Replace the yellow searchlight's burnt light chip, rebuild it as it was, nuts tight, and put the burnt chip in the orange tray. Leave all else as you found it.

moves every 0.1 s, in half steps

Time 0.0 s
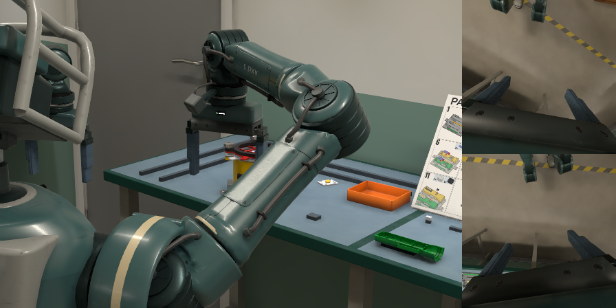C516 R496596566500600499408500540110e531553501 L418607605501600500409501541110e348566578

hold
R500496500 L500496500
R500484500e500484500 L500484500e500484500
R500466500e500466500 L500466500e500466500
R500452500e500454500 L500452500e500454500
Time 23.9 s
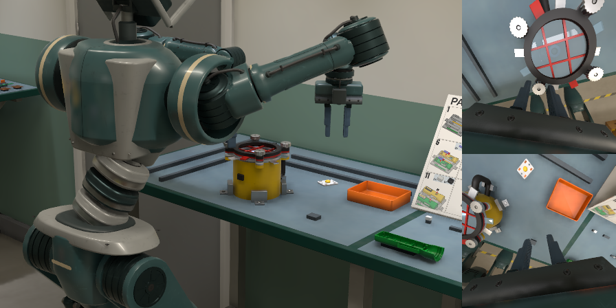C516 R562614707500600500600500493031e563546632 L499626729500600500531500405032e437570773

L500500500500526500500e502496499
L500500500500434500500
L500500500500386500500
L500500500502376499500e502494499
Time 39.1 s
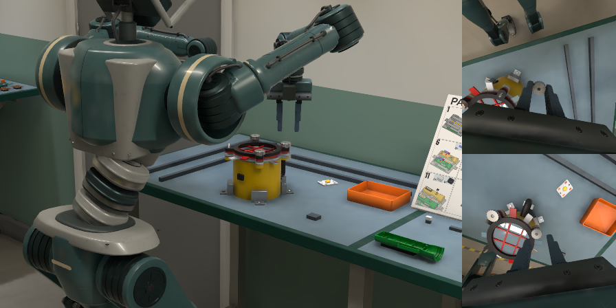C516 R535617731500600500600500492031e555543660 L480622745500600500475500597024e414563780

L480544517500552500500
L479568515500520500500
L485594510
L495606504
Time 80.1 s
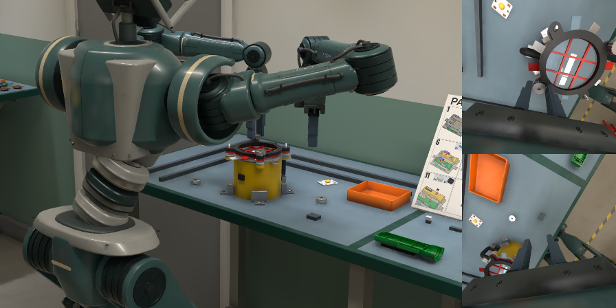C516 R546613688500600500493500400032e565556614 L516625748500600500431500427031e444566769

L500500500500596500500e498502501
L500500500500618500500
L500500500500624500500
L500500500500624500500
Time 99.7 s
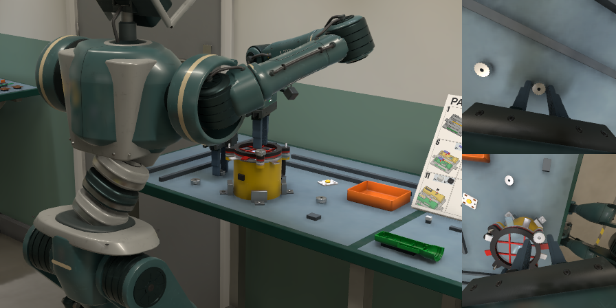C516 R517623712500600500460500409032e560548653 L493657768500600500553500585032e420586779

R502528499500532500500e500502506
R500526500e500504506
R500516500
hold
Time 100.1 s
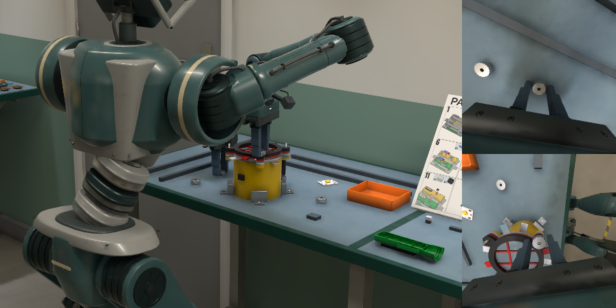C516 R517627712500600500451500413032e560548655 L493657768500600500553500585032e420586779

R500500500
hold
hold
R500500500500500500468
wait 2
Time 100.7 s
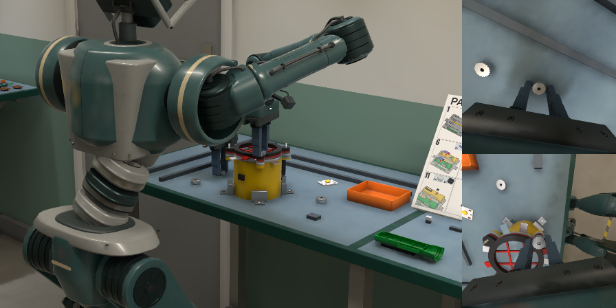C516 R517627712500600500451500413025e560549655 L493657768500600500553500585032e420586779

hold
R500500500500474500500 L500488500
R500500500500428500500 L500466500
R500500500500394500500 L500446500500488500490
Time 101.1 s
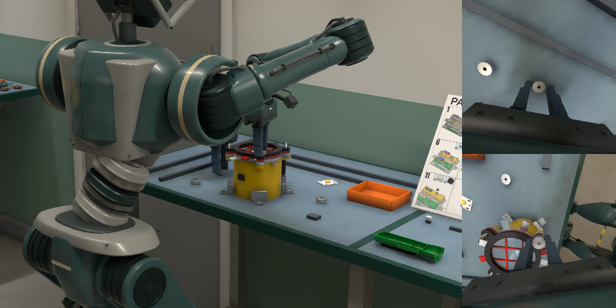C516 R517627712500600500472500404024e560550654 L493653768500600500553500585032e420585779

R500500500500384500500 L500440500500470500500
R500500500500380500500e506512498 L500442500500448500500e500468503
R500500500500380500500 L500448500500428500500
R501500502500380500500 L501452502500414500500
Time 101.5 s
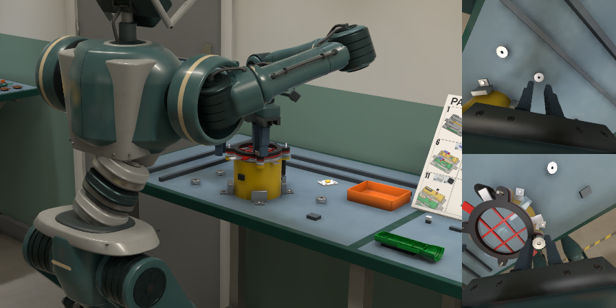C516 R517627712500600500554500416024e561553654 L493641767500600500521500598022e419579780

R501500502500382500500 L500454500500410500500
R501500502502380499500e503510500 L500454500500410500500
R500500500502380499500 L500456500500410500500
R500500500502380499500 L500456500500410500500e502472499
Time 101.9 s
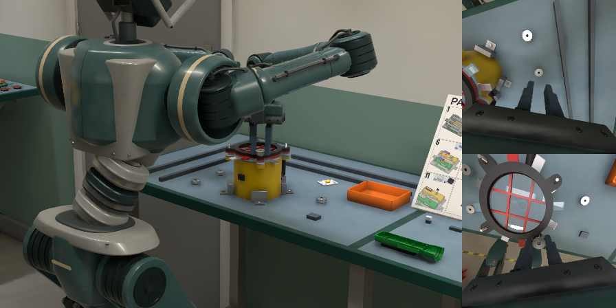C516 R517627712500600500599500486024e562556654 L493632768500600500457500590022e418575780

R500500500500382500500 L497458500500410500500
R500500500500380500500e501508502 L493460501500410500500
R500500500502380499500 L490464501500408500500
R500500500502380499500 L484470500500410500500
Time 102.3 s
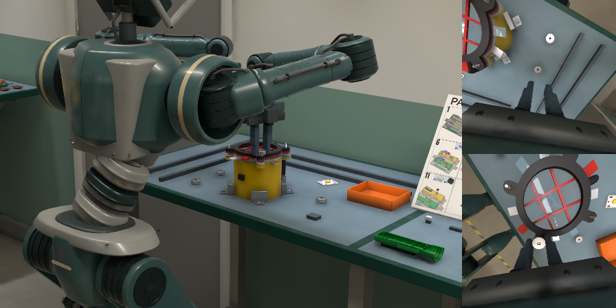C516 R517627712500600500575500566024e563558654 L492623767500600500411500545022e417570780

R500500500500382497500 L480474498500410500500
R500500500500382497500 L473476499502410499500
R500500500502382499500e501504502 L469480497500410500500e470484499
R500500500500380500500 L465486498500414500500
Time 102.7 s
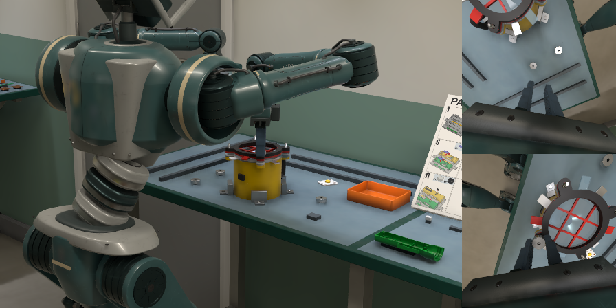C516 R517627712500600500499500600024e564561654 L487618767500600500402500482022e412568780

R500500500500382500500 L467492499500426500500
R500500500500382500500 L475496498500448500500
R499500498502382499500e502506499 L489498499500474500500
R499500498502380499500 L497498500
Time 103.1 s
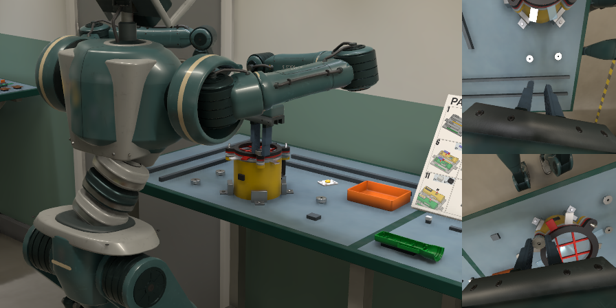C516 R517627712500600500424500565024e564563654 L481617767500600500416500446022e407567781

R499500498500380500500
R500500500500380500500
R500500500499382498500e502502499
R500500500499408498500
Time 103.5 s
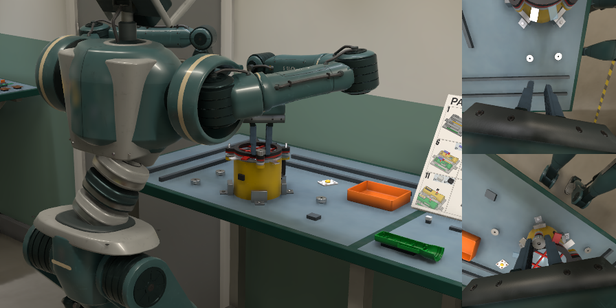C516 R517627712499600500401500484024e564564653 L481617767500600500416500445022e407567781

R502500499499452498500
hold
R502500499500498500500
hold
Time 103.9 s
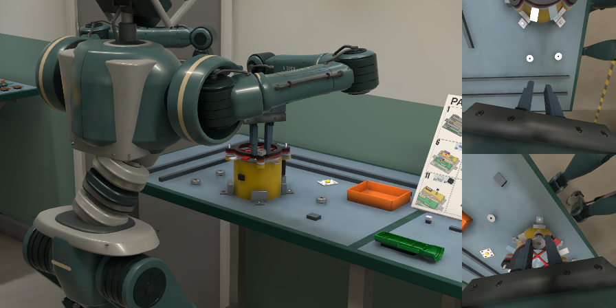C516 R517627712499600500407499464024e564565653 L481617767500600500416500446022e407567781

R500500500
R500500500500528500510
R500500500500574500508
R500500500500610500500
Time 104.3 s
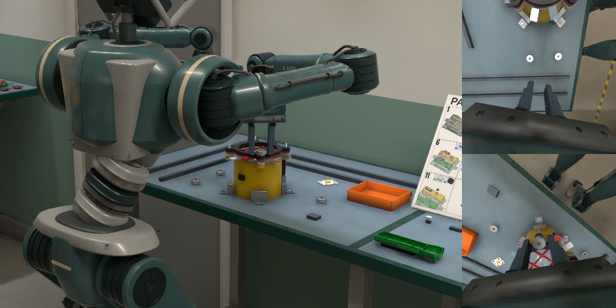C516 R517627712500600500400500497032e564564653 L481617767500600500416500446022e407567781

R500500500500622500500e497488503
R500500500500624500500
R500500500500624500500
R500500500500624500500e497490503
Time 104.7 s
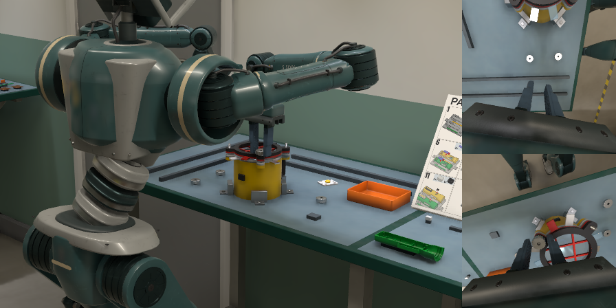C516 R517627712500600500436500576032e564563654 L481617767500600500416500446022e407567781

R500500500501624502500
R500500500501624502500
R500500500500622500500e499486498
R500500500500624500500
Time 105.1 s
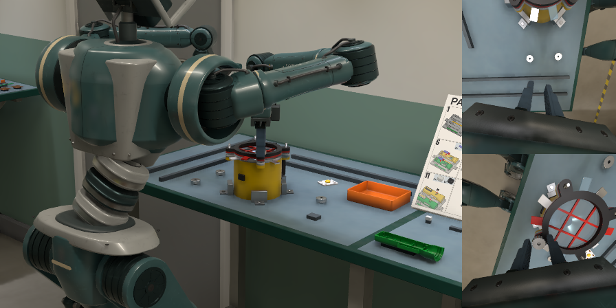C516 R517627712501600500519500598032e564560654 L481617767500600500416500446022e407567781

R500498500500626500500
R500500500501624502500e497488500 L500500500
R500500500501624502500
R499500498500624500500
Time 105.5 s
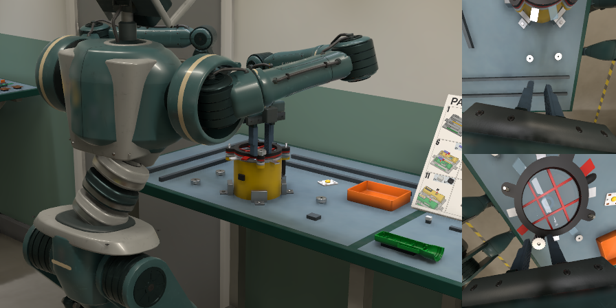C516 R517627712500600500589500546032e563558654 L481617767500600500416500446022e407567781

R497500500498624501500e497486500
R498500501501624502500
R501500502500624500500
R500500500500624500500
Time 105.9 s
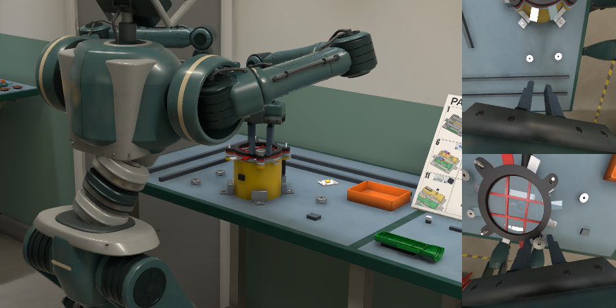C516 R517627712500600500591500459032e562556654 L481617767500600500416500446022e407567781

R500500500500624500500e494482502
R500500500500624500500
R500500500500624500500
R500500500501624502500e494484500
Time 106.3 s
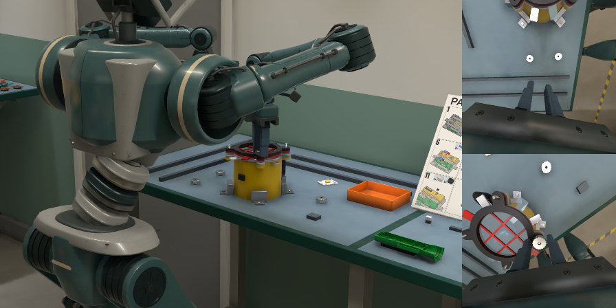C516 R517627712500600500525500403032e561552654 L481617767500600500416500446022e407567781

R500500500501624502500
R500498500498570501490
R500500500498476501500
R500500500500404500500
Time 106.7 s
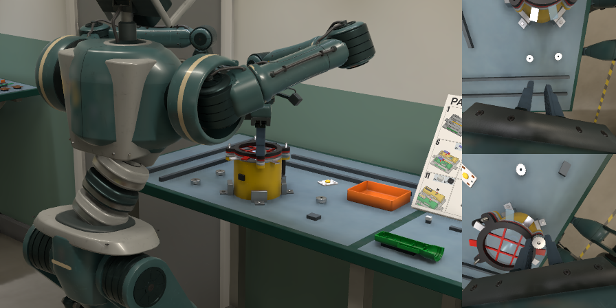C516 R517627712500600500503500400025e561551654 L481617767500600500416500446022e407567781

R500500500502378499500e504512499
R500502500502374499500
R501502502500376500500
R501500502500376500500
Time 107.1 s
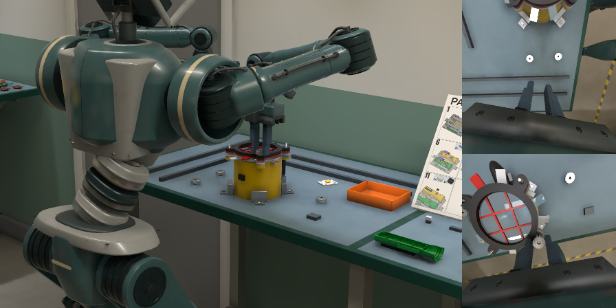C516 R517627712500600499573500432025e562554654 L481617767500600500416500446022e407567781

R500500503502376499500e503512500
R500502503502376499500
R500502503500374500500
R498502501500374500500e503512500
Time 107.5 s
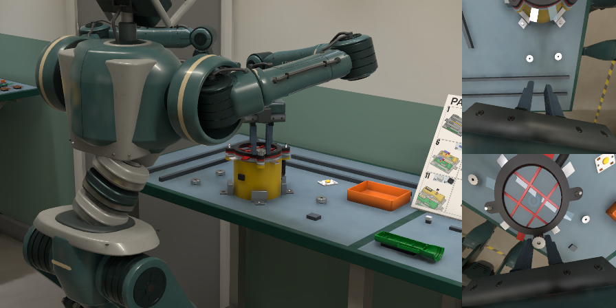C516 R517627712500600499597500526025e563557654 L481617767500600500416500446022e407567781

R498502501500374500500
R498502501500376500500
R498502501500376500500e503510500
R498502501500376500500
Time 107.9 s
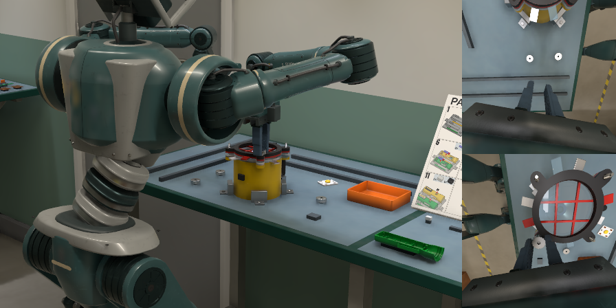C516 R517627712501600500540500591025e563559654 L481617767500600500416500446022e407567781

R498502501500376500500
R500502500500374500500
R500502500500376500500e503508497
R500502500500376500500
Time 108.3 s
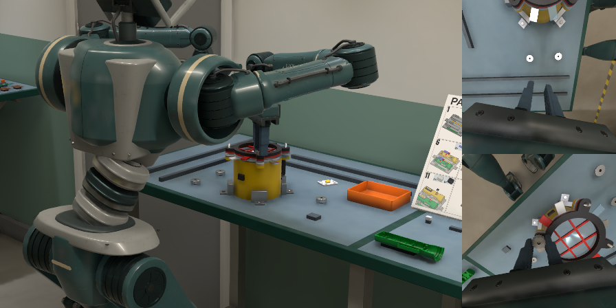C516 R517627712500600500453500588025e564562654 L481617767500600500416500446022e407567781

R499502498500376500500
R499502498500376500500
R500502497500374500500e500508500
R500502497499374498500
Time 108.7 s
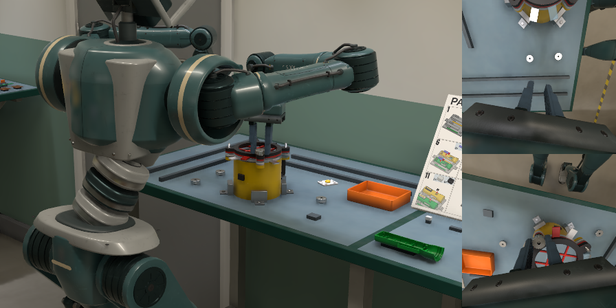C516 R517627713500600501402500519025e564564654 L481617767500600500416500446022e407567781

R500502497499376498500
R502502499499402498500
R502502499500452500500
R502502499500486500500
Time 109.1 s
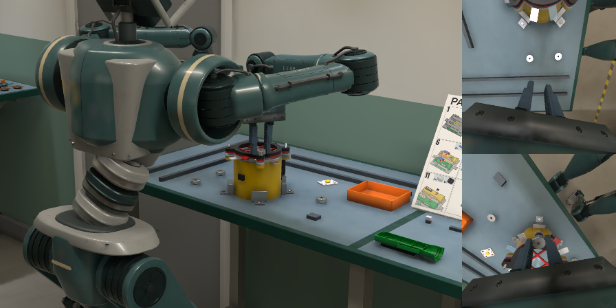C516 R517627712500600501407500464025e565565653 L481617767500600500416500446022e407567781

hold
hold
R502502499500550500507e497492503
R502502499500600500500
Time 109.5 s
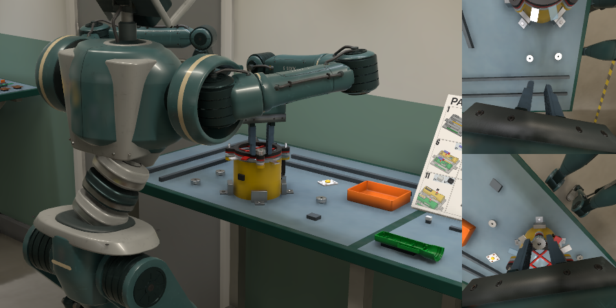C516 R517627712500600500403500476031e565565653 L481617767500600500416500446022e407567781

R500500500500622500500
R498498501500624500500e497488503
R500498500500626500500
R500500500501624502500
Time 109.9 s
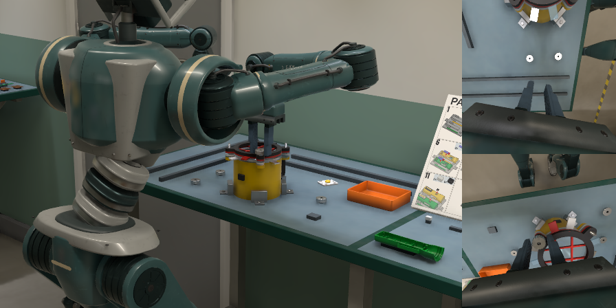C516 R517627712501600500427500569032e564563654 L481617767500600500416500446022e407567781

R500500500501624502500e499488498
R500500500500624503500
R500500500498624501500
R500500500500624500500e499488498
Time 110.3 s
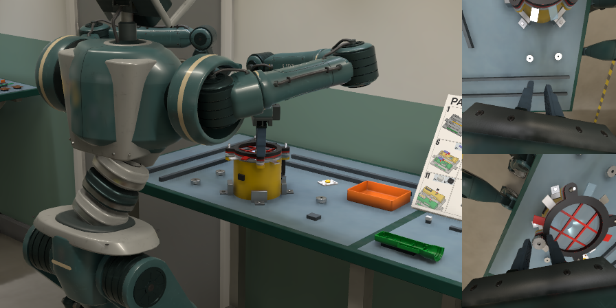C516 R517627712500600500498500600032e564561654 L481617767500600500416500446022e407567781

R500500500500624500500
R500500500500624500500
R500500500500624500500e497486500
R500500500501624502500
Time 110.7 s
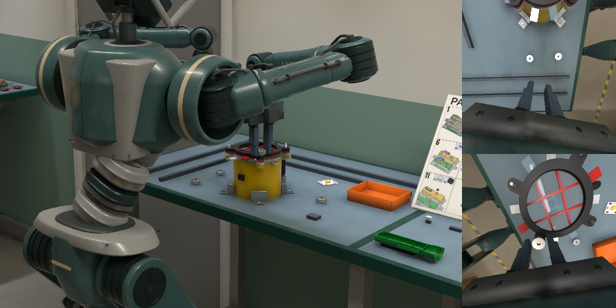C516 R517627712500600500583500556032e563558654 L481617767500600500416500446022e407567781

R500500500501624502500
R500500500500624500500e497484500
R498498501500624500500
R498500501500624500500
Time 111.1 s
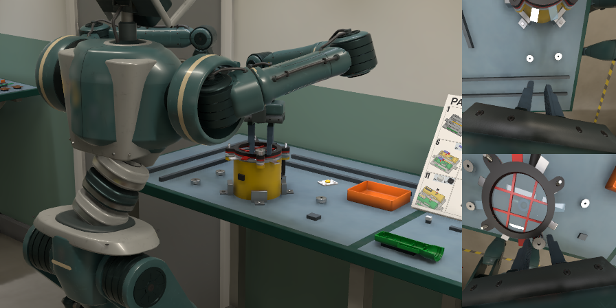C516 R517627712500600500595500469032e562555654 L481617767500600500416500446022e407567781

R500500500500624500500
R500500500498624501500e494484502
R500500500500624503500
R500500500500624500500
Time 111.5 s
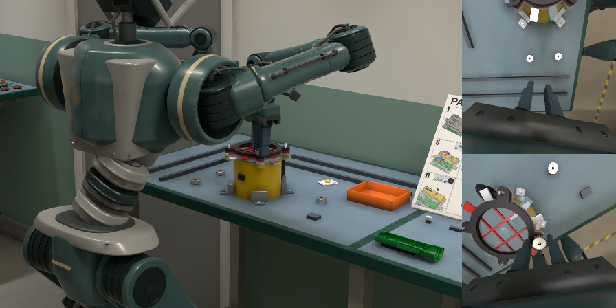C516 R517627712499600500535500406032e561553654 L481617767500600500416500446022e407567781

R500500500500624500500e493482501
R500500500500608500490
R500500500500524500500
R500500500500434500500
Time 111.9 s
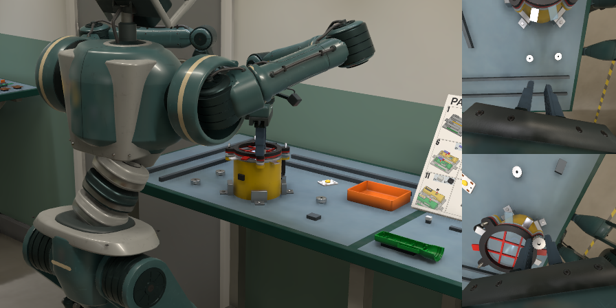C516 R517627712500600500493500400025e560550654 L481617767500600500416500446022e407567781

R500500500500386500500
R500500500500376500500e506512498
R500500500500374500500
R500500500500374500500
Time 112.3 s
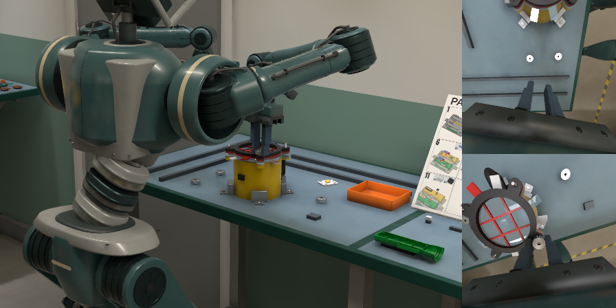C516 R517627712500600500573500432025e562554654 L481617767500600500416500446022e407567781

R500500500502376499500
R500500500502376499500e503510500
R500500500500376500500
R500500500499376498500
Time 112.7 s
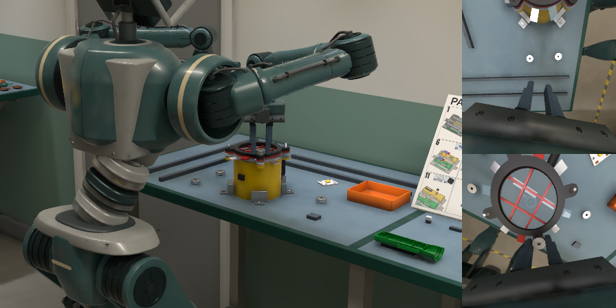C516 R517627712500600500599500514025e563556654 L481617767500600500416500446022e407567781

R500500500499376498500
R500500500500374500500e503508497
R500500500500376500500
R500500500500376500500
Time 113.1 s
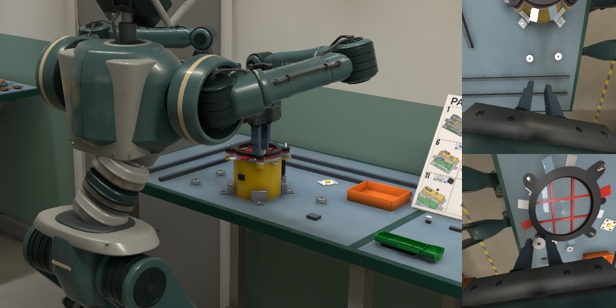C516 R517627712500600500559500581025e563559654 L481617767500600500416500446022e407567781

R500500500500376500500
R500500500500376500500e503506497
R500500500500376500500
R500500500502376499500
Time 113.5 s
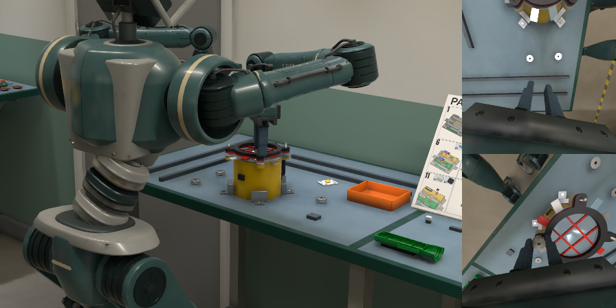C516 R517627712500600500464500593025e564561654 L481617767500600500416500446022e407567781

R500500500500376500500
R500500500500374500500e502506499
R500500500500374500500
R500500500500376500500
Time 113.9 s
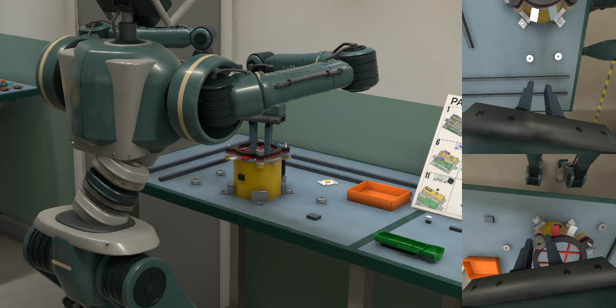C516 R517627712500600500404500529025e564563653 L481617767500600500416500446022e407567781

R500500500500376500500
R500500500502384499500e500504500
R500500500502426499500
hold
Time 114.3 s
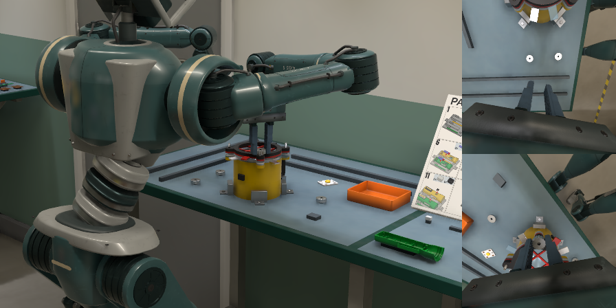C516 R517627712500600500406500466025e564565653 L481617767500600500416500446022e407567781

hold
R500500500499500498500
hold
R500500500500500500500
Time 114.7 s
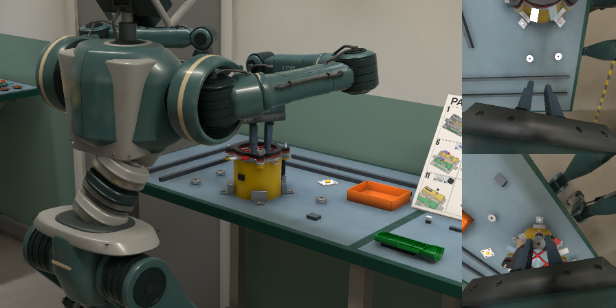C516 R517627712500600500407500464025e564564654 L481617767500600500416500446022e407567781

R500500500500508500507
R500500500500550500500
R500500500500596500500
R500500500500618500500e500488497
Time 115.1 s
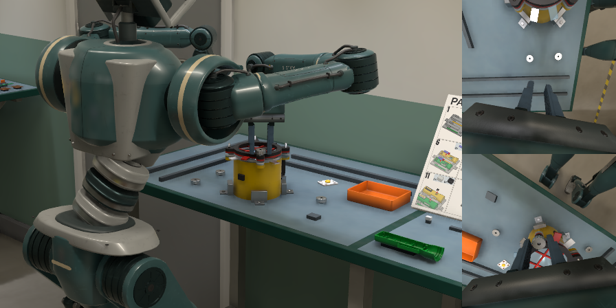C516 R517627712500600500400500508032e564564654 L481617767500600500416500446022e407567781

R500500500501624502500
R500500500501624502500
R500500500500624500500
R500500500500624500500e497488503
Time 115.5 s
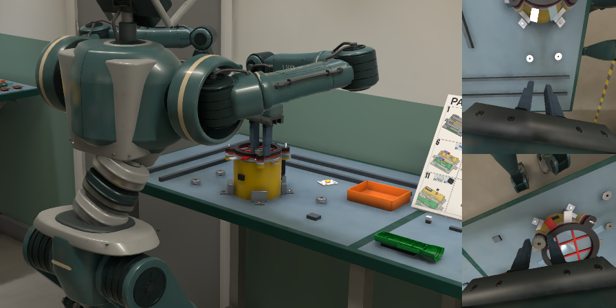C516 R517627712500600500444500583032e564563654 L481617767500600500416500446022e407567781

R500500500500624500500
R500500500501626502500
R500500500501626502500e497488500
R500500500501622502500
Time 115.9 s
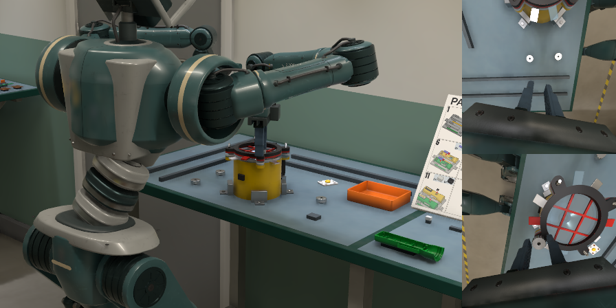C516 R517627712500600500531500595032e564560654 L481617767500600500416500446022e407567781

R500500500500622500500
R500500500498624501500e499488498
R500498500501624502500
R500498500501624502500
